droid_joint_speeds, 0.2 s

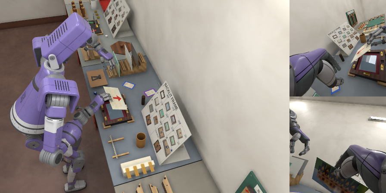R joints 0 30 -43 129 64 32 -53, 342 -8 153, 81 47 -34, 40 -2 92, 0, tips 15 42 124, 20 55 125, 4 52 125, -12 50 121. L joints 21 68 4 128 91 -56 -10, 401 212 191, 4 -27 -96, -70 68 -22, 22, tips 15 -28 125, 21 -65 125, 4 -65 125, -13 -66 122. Torso joints 442. Base. Camera 150 -1142 1388, 25 63 -73, 95 -32 4

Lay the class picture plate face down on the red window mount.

[-0.15, -0.38, -0.39, -0.71, -0.93, 1.02, -0.07, 1.00, 0.000, 0.000, 0.000, 0.000, 0.000, 0.000, 0.000, 0.000, 0.000, 0.000, 0.000, 0.000, 0.45, 0.29, -0.51, 0.22, -0.72, -0.25, 0.41, 0.77, 0.000, 0.000, 0.000, 0.000, 0.000, 0.000, 0.000, 0.000, 0.000, 0.000, 0.000, 0.000, 0.000, 0.000, 0.000, 0.00]
